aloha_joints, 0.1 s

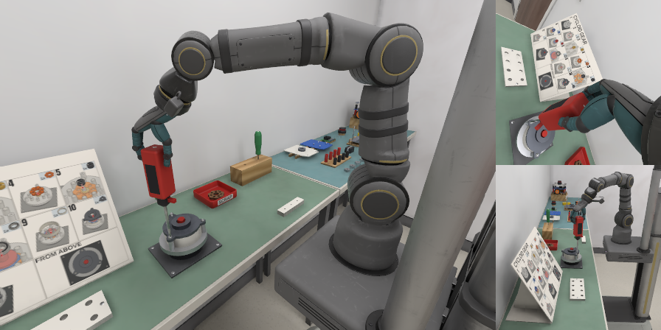R joints -28 1 21 94 -17 51 19, 380 323 280, 5 -7 -100, 82 57 0, 35, tips 21 14 105, 17 63 106, 2 61 105. Torso joints 482. Base. Camera -71 489 453, 67 -63 -39, -68 -73 -1
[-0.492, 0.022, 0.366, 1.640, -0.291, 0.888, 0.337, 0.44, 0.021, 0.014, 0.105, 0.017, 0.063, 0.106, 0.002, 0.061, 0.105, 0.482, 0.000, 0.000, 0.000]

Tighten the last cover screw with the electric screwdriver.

[-0.492, 0.030, 0.365, 1.599, -0.306, 0.928, 0.360, 0.25, 0.019, 0.036, 0.100, 0.017, 0.047, 0.102, 0.002, 0.056, 0.103, 0.482, 0.000, 0.000, 0.000]
